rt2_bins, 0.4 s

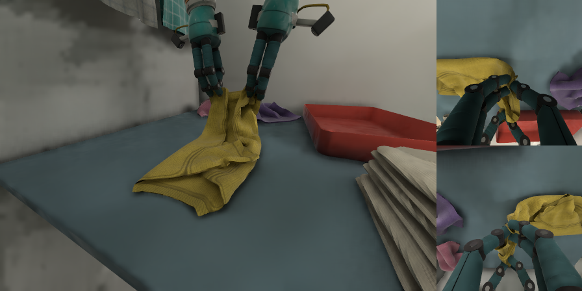R 528 46 110, 8 19 -98, -99 12 -6, 0, tips 0 -6 145, 12 6 147, -12 4 146. L 543 143 112, 4 -17 -98, 99 -12 6, 0, tips 0 10 146, 12 -6 146, -12 -4 147. Base. Head 17 23. Camera 192 27 124, 88 27 -39, 29 -96 0

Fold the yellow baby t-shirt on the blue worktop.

0 128 128 128 128 128 128 255 128 128 128 128 128 128 128 128 128 128 128 128 128 128 128 255 128 128 128 128 128 128 128 128 128 120 128 128 128 128
